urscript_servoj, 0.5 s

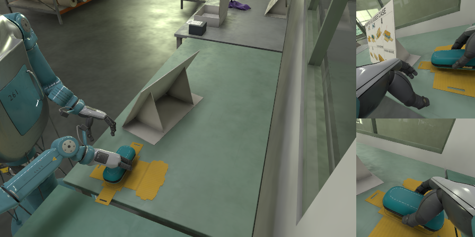R joints 32 45 -56 118 9 -62 98, 475 -144 51, 18 46 -87, 94 -35 1, 65, tips 15 6 124, 21 85 125, 4 86 125. L joints 15 6 -54 120 -22 -92 78, 385 -9 62, 13 -34 -93, -93 -37 0, 69, tips 15 -5 124, 21 -89 126, 4 -89 125. Torso joints 321. Base. Camera 672 -751 799, 3 75 -66, 100 -3 1
servoj([0.5613, 0.7893, -0.9842, 2.0669, 0.1606, -1.0773, 1.7118]) # right
rq_move(83) # right
set_thumb([0.015, 0.006, 0.124]) # right
set_index([0.021, 0.085, 0.125]) # right
set_middle([0.004, 0.086, 0.125]) # right
servoj([0.2557, 0.1001, -0.9366, 2.1027, -0.3771, -1.6106, 1.3691]) # left
rq_move(72) # left
set_thumb([0.015, -0.005, 0.124]) # left
set_index([0.021, -0.089, 0.126]) # left
set_middle([0.004, -0.089, 0.125]) # left
set_torso([0.321])
set_base([0.000, 0.000, 0.0000])

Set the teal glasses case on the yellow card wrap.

servoj([0.5571, 0.7846, -0.9890, 2.0485, 0.1568, -1.0555, 1.7057]) # right
rq_move(122) # right
set_thumb([0.017, 0.026, 0.123]) # right
set_index([0.020, 0.072, 0.124]) # right
set_middle([0.004, 0.079, 0.124]) # right
servoj([0.2547, 0.0971, -0.9387, 2.0976, -0.3818, -1.6047, 1.3744]) # left
rq_move(71) # left
set_index([0.021, -0.089, 0.125]) # left
set_base([0.000, 0.000, 0.0002])
